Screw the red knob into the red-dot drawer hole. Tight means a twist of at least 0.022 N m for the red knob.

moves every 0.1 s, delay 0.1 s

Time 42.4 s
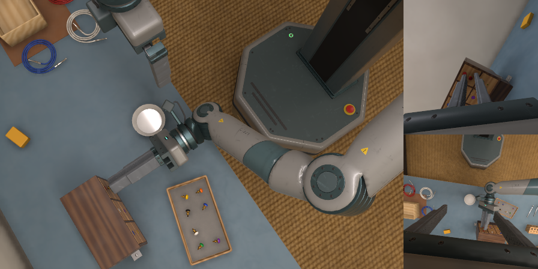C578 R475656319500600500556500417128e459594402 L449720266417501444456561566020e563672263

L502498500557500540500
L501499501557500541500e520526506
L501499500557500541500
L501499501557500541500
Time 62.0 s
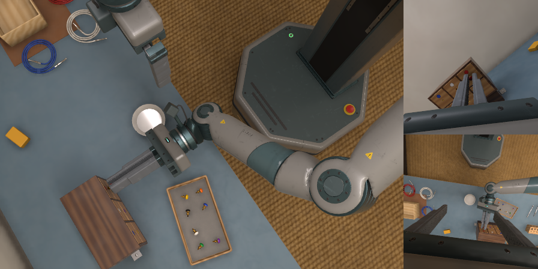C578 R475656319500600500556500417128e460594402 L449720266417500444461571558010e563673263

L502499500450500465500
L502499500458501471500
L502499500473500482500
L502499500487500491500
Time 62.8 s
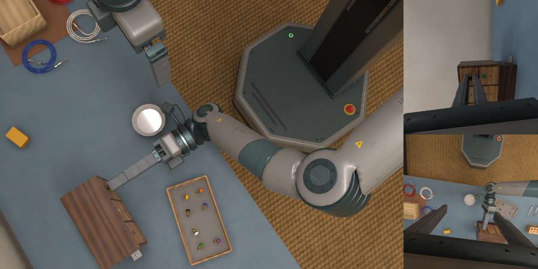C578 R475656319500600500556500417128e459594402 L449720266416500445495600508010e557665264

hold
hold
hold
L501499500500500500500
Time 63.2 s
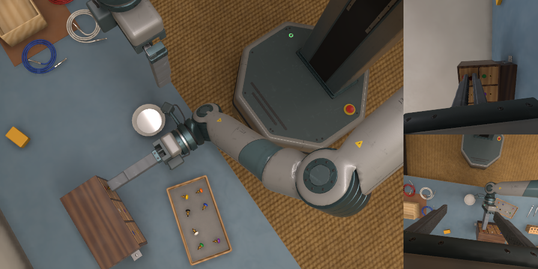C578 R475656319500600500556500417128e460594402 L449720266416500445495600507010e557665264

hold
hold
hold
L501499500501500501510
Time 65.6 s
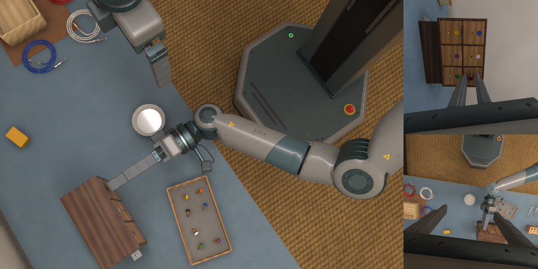C578 R475656319500600500556500417128e460594402 L449720266417501445525411461020e583700275

L501499500557500540500
L501499501557500540500
L501499501557500540500e506515522
L502499501558500539500
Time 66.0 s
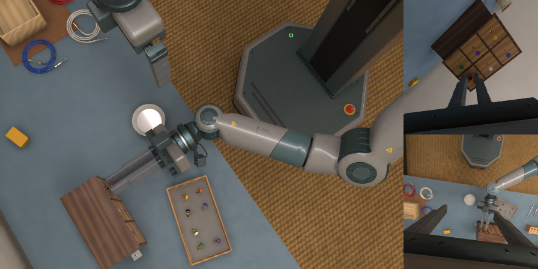C578 R475656319500600500556500417128e460594402 L449720266417500445553474419020e587706283

L501498501558500540500
L501499500558500540500e504513523
L501498500557500540500
L501499500556500539500
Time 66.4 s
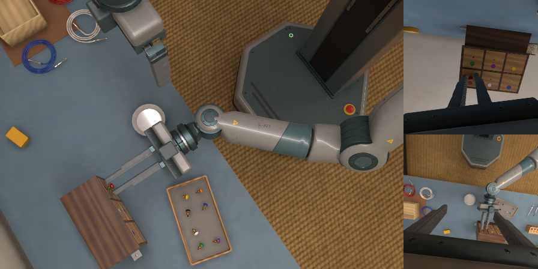C578 R475656319500600500556500417128e460594402 L449720266416500445549546426020e589710290

L502499501550500535500e501509521
L501499501542500529500
L502499500527500518500
L501498500513500509500
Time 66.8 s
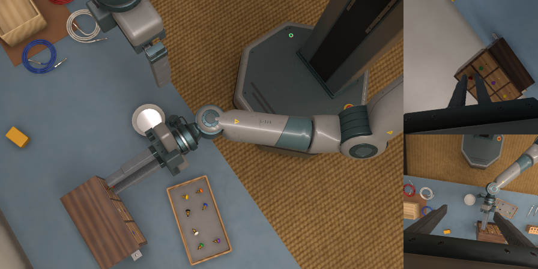C578 R475656319500600500556500417128e460594402 L449720266416500445525589463020e590713297

hold
hold
hold
L501499501494500496480
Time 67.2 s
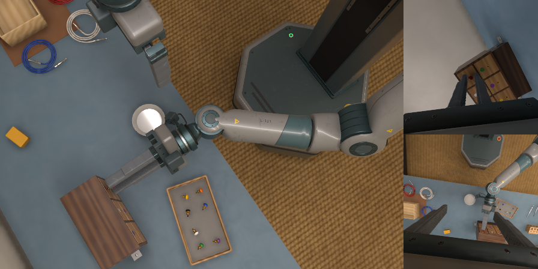C578 R475656319500600500556500417128e459594402 L449720266417500445523591465020e590713297

L501499501486500490500
L501499500472500481500
L501499500461500474500e495491482
L501499500451500467500
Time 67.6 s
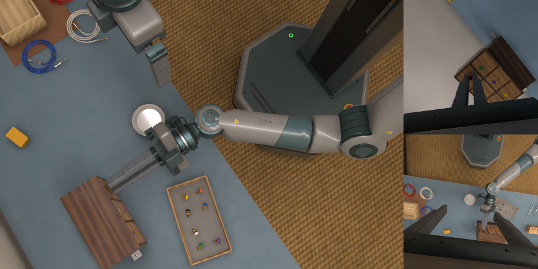C578 R475656319500600500556500417128e460594402 L449720266417500445541567438010e590712294

L501499500446500463500e493486475
L501499500444500461500
L501499500443500461500
L501499500442500461500e490484476
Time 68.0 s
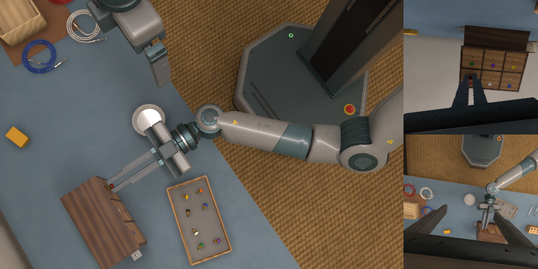C578 R475656319500600500556500417128e459594402 L449720266417500445555503417010e588708286

L501499500442500460500
L501499500442500460500
L501499500442500460500e488481479
L501499500442500461500
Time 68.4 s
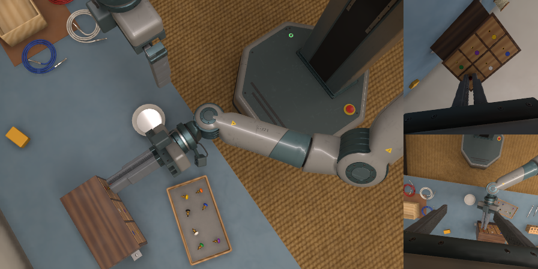C578 R475656319500600500556500417128e459594402 L449720266417500444534421449010e585703279

L501499500443500461500
L501499500443500460500e486480482
L501499500442500460500
L501499500442501460500
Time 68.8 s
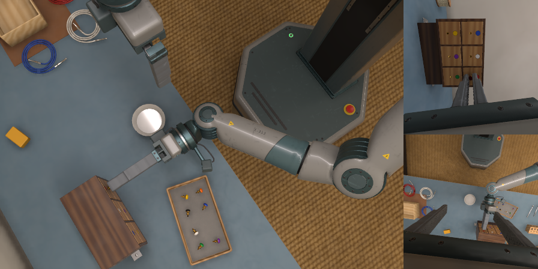C578 R475656319500600500556500417128e459594402 L449720266417500444490402514010e581696272

L501499500442501460500e484477485
L501499500443500460500
L501499500442500461500
L501499500442500461500e481476489
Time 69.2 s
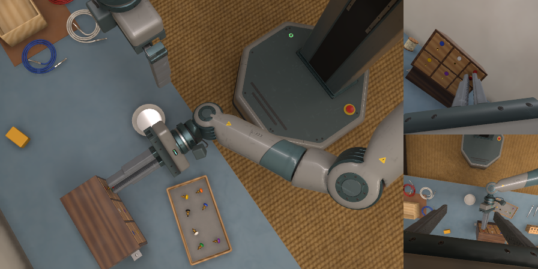C578 R475656319500600500556500417128e459594402 L449720266417500444453447570010e576689268

L501499500444500462500
L501499500455500469500
L501499500467500477500
L501499500477500483500
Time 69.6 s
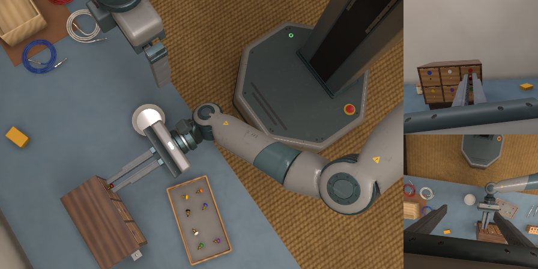C578 R475656319500600500556500417128e459594402 L449720266417500444445506583010e570682265

L501499500480500486500
L501499500481500487500
L501499500479500486500e490489499
L501499500469500478500
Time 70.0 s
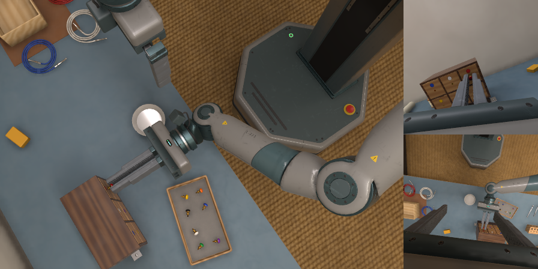C578 R475656319500600500556500417128e459594402 L449720266417500444447531579010e568679264

L501499500456500470500
L501499500447500464500e479475498
L501499500445500462500
L501499500450500465500
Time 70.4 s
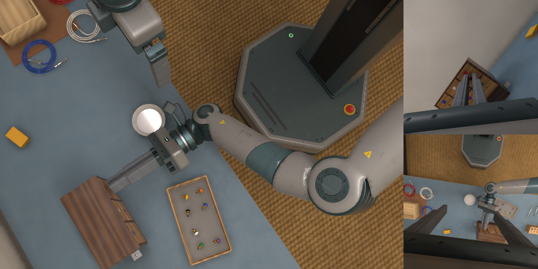C578 R475656319500600500556500417128e460594402 L449720266417499445470584545010e562671263

L501499500459500471500
L501499500474500482500
L501499500487500491500
hold
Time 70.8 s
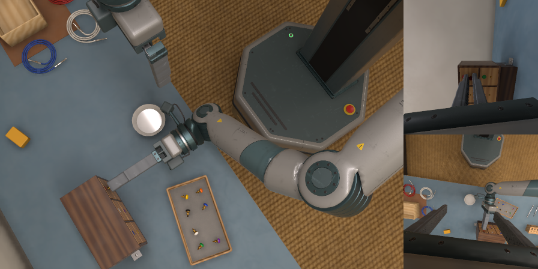C578 R475656319500600500556500417128e460594402 L449720266417500445493599509010e558666263

hold
hold
L501499500507500504510
L501499500515500510500
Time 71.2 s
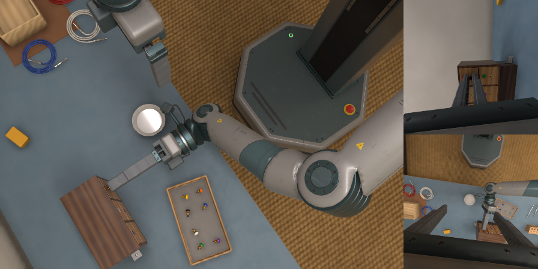C578 R475656319500600500556500417128e460594402 L449720266417500445493599510020e558666263

L501498500527500519500e509512501
L501498501538500527500
L501498500548500533500
L502499500554500537500e519526502
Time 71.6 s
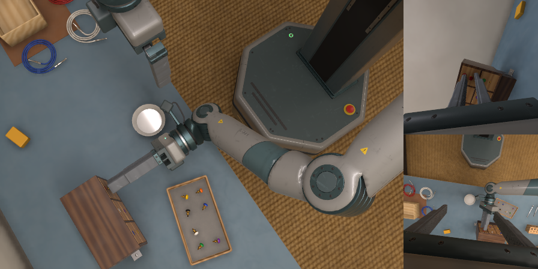C578 R475656319500600500556500417128e459594402 L449720266417500445468582548020e562672263

L502499500556500539500
L501499501557500540500
L501499500557500540500e518526508
L501498500557500540500
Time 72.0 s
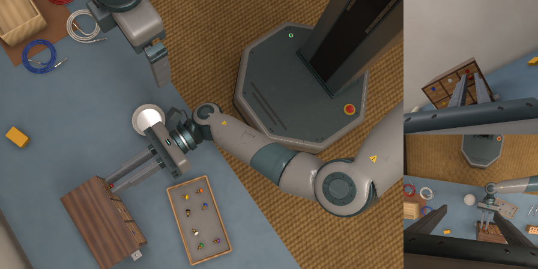C578 R475656319500600500556500417128e460594402 L449720266417501444445514582020e570681264

L501498501557500540500
L502499501557500540500e515523512
L502499501557500540500
L501499500558500540500
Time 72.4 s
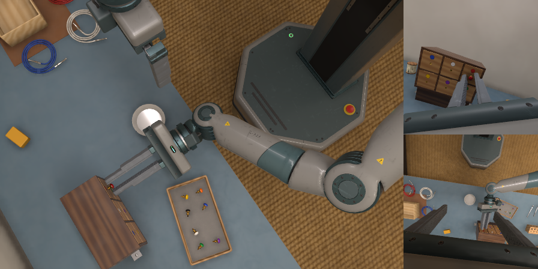C578 R475656319500600500556500417128e459594402 L449720266417501445457436564020e576689267

L501499500558500540500e513522516
L501499500558499540500
L501498501557499540500e510519517
L501499501557500540500
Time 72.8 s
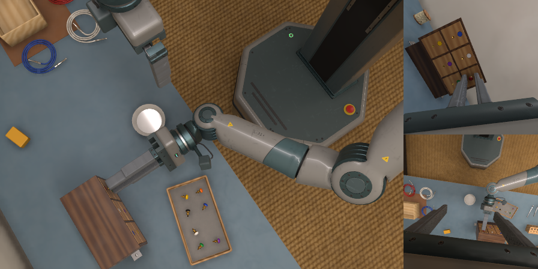C578 R475656319500600500556500417128e459594402 L449720266417501444497400503020e581696273

L501499501557500540500
L502499500558500540500e510518519
L502499500558500540500
L502498501558500540500e507515520
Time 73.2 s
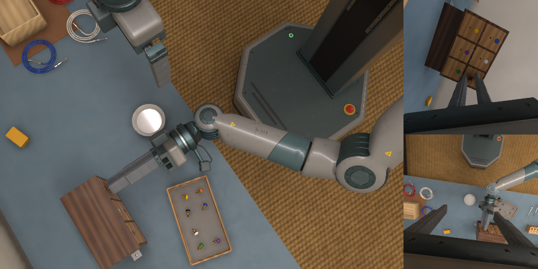C578 R475656319500600500556500417128e459594402 L449720266417501445539430440020e585703279

L501499501557499540500
L501498500557499540500e505514522
L501499501558500540500
L501499500558500540500
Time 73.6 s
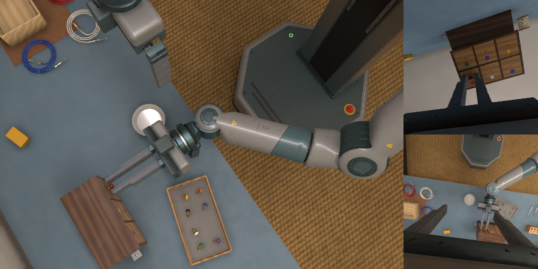C578 R475656319500600500556500417128e460594402 L449720266417501445555506417020e588708286

L501499501558500540500e503512524
L502499501556500539500
L502499500550500535500
L501499500541500529500e500506517
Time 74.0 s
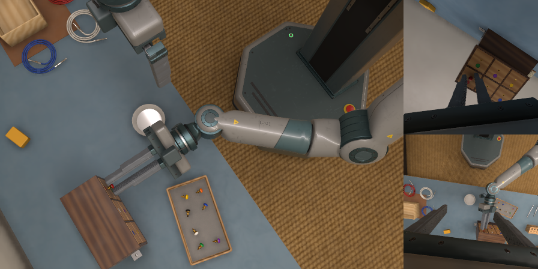C578 R475656319500600500556500417128e460594402 L449720266416500445536576446020e590713295

L501499500526500519500
L501498500513500509500
hold
hold
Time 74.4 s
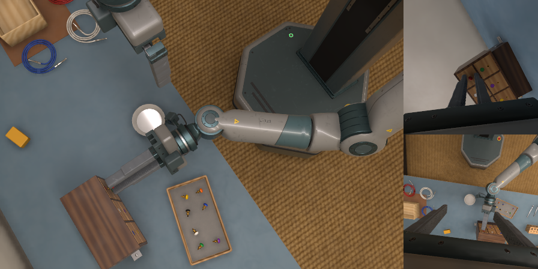C578 R475656319500600500556500417128e459594402 L449720266416500445523591466020e590713297

hold
L501499501493500496480
L501499501485500490500
L501499500473500481500
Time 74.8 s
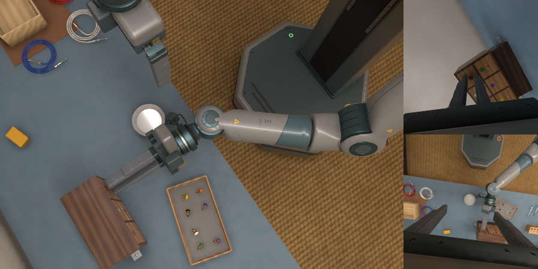C578 R475656319500600500556500417128e459594402 L449720266416500445527588460010e590713297

L501499500462500474500e495491482
L501499500452500467500
L501499500446500463500
L501499500443500461500e492486475
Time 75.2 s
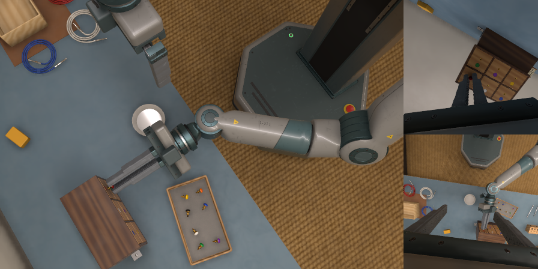C578 R475656319500600500556500417128e459594402 L449720266417501445552533421010e589710291

L501499500442500461500
L501499500442500461500
L501499500442500461500e490483477
L501499500442500460500
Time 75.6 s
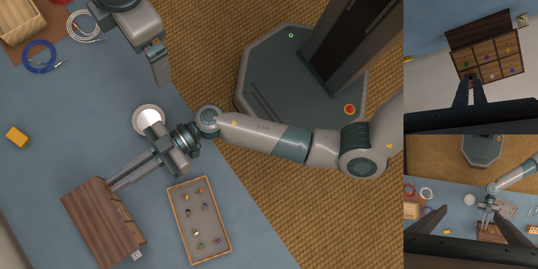C578 R475656319500600500556500417128e459594402 L449720266417500445549453427010e587706283

L501499500442500460500
L501499500443500460500e487481480
L501499500443500460500
L502499500442500461500
